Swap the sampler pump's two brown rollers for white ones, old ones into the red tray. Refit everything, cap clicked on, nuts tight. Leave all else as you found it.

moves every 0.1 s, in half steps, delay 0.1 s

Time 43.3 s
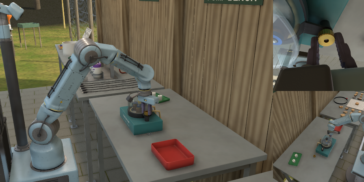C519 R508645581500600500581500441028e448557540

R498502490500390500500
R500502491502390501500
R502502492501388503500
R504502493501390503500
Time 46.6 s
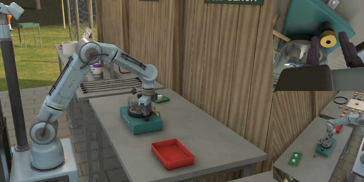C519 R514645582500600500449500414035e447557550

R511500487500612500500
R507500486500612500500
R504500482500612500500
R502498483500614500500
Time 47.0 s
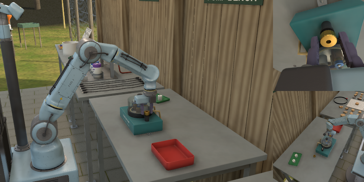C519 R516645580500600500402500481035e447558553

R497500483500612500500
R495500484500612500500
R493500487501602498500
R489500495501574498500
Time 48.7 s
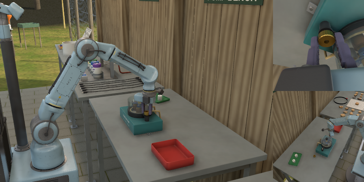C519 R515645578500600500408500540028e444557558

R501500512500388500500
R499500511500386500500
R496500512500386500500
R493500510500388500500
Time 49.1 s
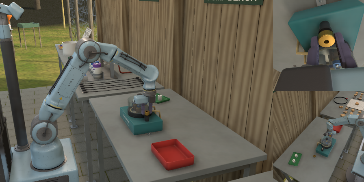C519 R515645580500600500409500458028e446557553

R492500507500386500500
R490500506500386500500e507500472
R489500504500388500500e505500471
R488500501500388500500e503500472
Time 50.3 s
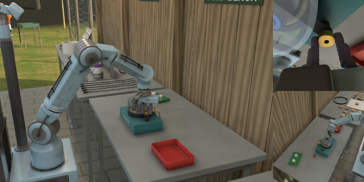C519 R508644580500600500598500478028e448557537

R503502486500392500500e512508468
R504502487500394500500e513512469
R505502489499396502500e517514470
R509502491499396502500
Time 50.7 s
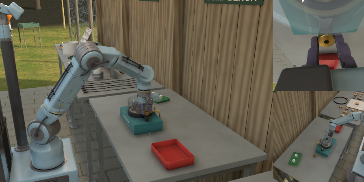C519 R509644577500600500583500556028e451559530

R508502493499406502500
R507502495499430502500
R504502497499454502510
R501502498499478502507
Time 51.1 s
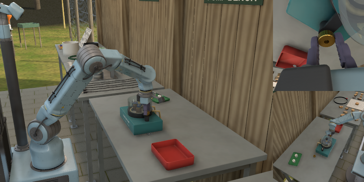C519 R511644575501600500535499594028e454562525

hold
hold
hold
hold
R496500500500532500500
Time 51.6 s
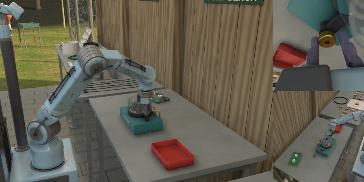C519 R511644575500600500530500596035e455562524

R491500500500564500500
R489500504501584498500
R489500508501598498500
R489500513498604499500e484488528
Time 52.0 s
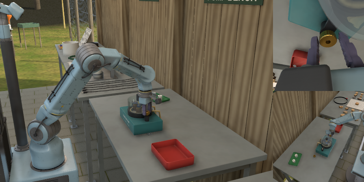C519 R509645575500600500564500577035e452560527

R493500514500604500500
R497500514500606500500
R499498515500606500500
R503498517500608500500
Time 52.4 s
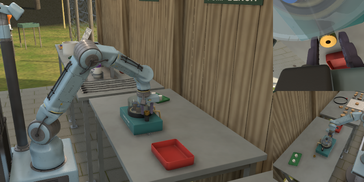C519 R508645578500600500600500508035e449558533

R506498514498606499500
R509500513498608499500
R510500512501608498500
R513500509501610498500
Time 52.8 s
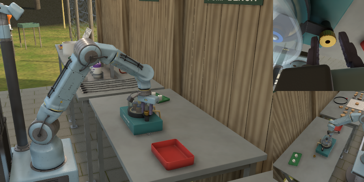C519 R509644582500600500574500433035e448557541

R515500505500610500500e504504522
R516500504500610500500e505504521
R516500499500614500500
R517500497500612500500
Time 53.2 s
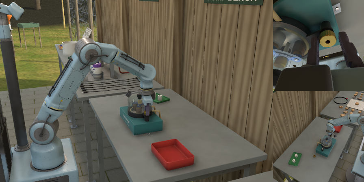C519 R512644583500600500499500400035e448557546

R517500493500614500500
R512500490500612500500
R509500487500612500500
R508500484500612500500
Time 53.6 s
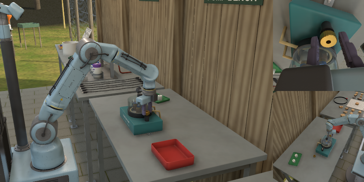C519 R515645582500600500425500434035e447558552

R505500485500610500500
R501500485500612500500
R497500483500614500500e487496512
R495500484501612498500
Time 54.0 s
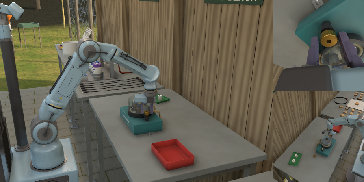C519 R516645578500600500401500513035e445557556

R493500487501598498500
R489500495500572500500
R492500498500546500485
R496498500500520500500
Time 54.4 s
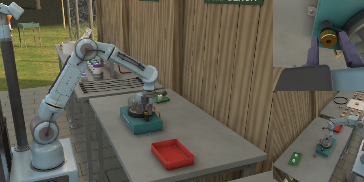C519 R515645576500600500433500575035e443557559

hold
hold
hold
hold
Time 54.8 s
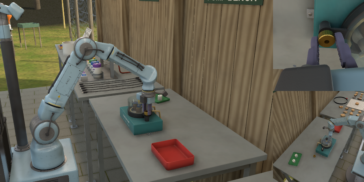C519 R514645576500600500441500580029e442556560

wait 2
R504500502500468500500
R507500504500434500500
R507500508500410500500
R506498510500394500500
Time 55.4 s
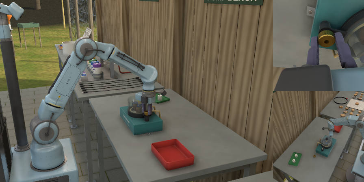C519 R514645577500600500424500564028e443557558

R505498512500386500500
R503498513500388500500
R498500513500388500500e513502475
R496500512500388500500e511500474
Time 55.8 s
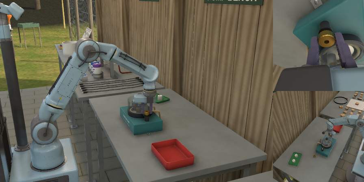C519 R515645579500600500401500489028e445557555

R493500510500386500500e507500477
R491500509500388500500e506500479
R490500506500390500500
R489500504500388500500
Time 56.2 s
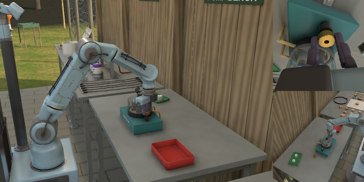C519 R514644582500600500443500418028e447557549

R488500501500386500500
R487500498500388500500
R487500496500388500500
R488500492500390500500
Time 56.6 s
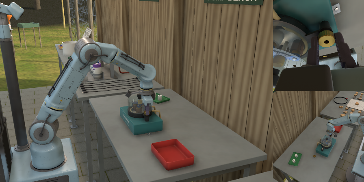C519 R511644582500600500524500403028e448557545

R491500491500394500500e504502469
R492500489500394500500e505504467
R495502488500394500500e506504470
R498502486500392500500e508504470
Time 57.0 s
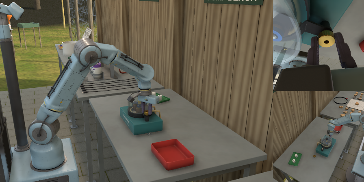C519 R509644581500600500587500451028e448557538

R500502487500394500500e509506469
R503502486500394500500e512510468
R504502487499394502500e513512469
R508502488499392502500e517514470
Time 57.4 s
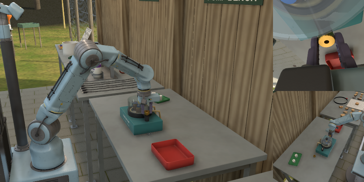C519 R508644578500600500596500528028e450558532

R510502489499396502500e519516471
R509502491499408502500e517516475
R507502495499428502500e514514480
R506502496499454502510
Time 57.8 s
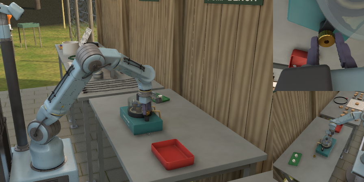C519 R510644576500600500549500587028e453561525

R503502499499480502507
hold
R499500502500500500500
R500500500
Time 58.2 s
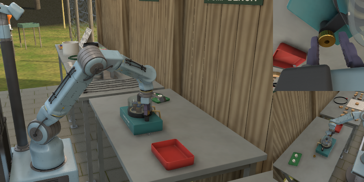C519 R511644575500600500530500595035e455563524

hold
hold
R494500499500530500500
R489500499500564500500
R487500503500584500500
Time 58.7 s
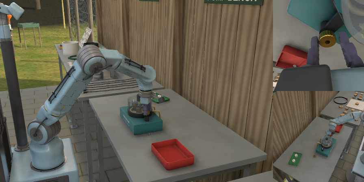C519 R510644575500600500545500590035e454562524

R489502508500596500500
R491500513498604499500
R493498514499604497500
R495498515501606498500
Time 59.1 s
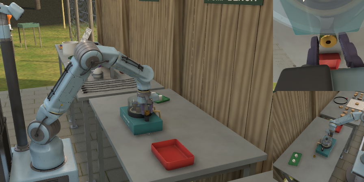C519 R508644577500600500593500537035e450559530

R499500515500608500500
R504500515500606500500e498498526
R506500514500608500500
R509500513500608500500
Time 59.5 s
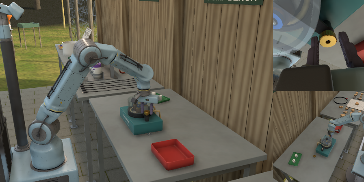C519 R508644580500600500591500459035e448557537

R511500514500610500500
R513498509500610500500
R515500505498612499500
R516500504498612499500
